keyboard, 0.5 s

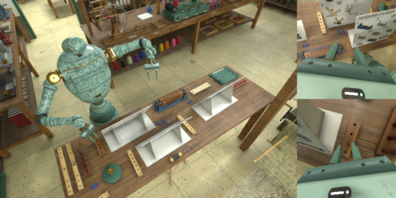R -489 1190 669, 40 89 -22, -49 0 -87, 29. L -17 917 1036, 6 82 -57, -100 1 -9, 50. Base. Camera 1279, -4 74 67, 100 6 0

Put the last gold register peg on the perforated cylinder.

R> d5 f39 s7
